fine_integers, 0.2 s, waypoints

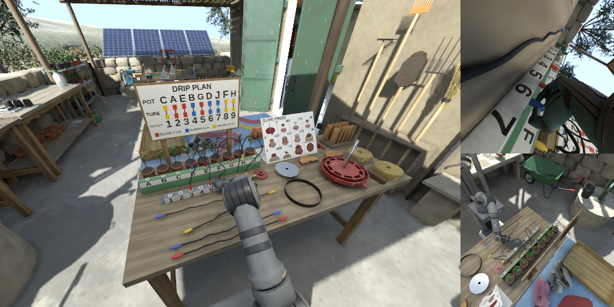R 658 -34 888, 93 -5 -36, 6 100 0, 1, tips 11 29 89, 15 48 91, 5 37 53. Base. Head -20 34. Camera 21 129 1513, 78 -28 -56, -34 -94 0
65807,-3422,88780,557,19351,-332,84,1141,2875,8893,1547,4761,9093,548,3678,5334,0,0,0,-3457,6014

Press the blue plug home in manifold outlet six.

65807,-3422,88780,530,19497,-406,74,1673,4302,8128,1856,3333,8224,546,3680,5324,2,3,-1,-3457,6014
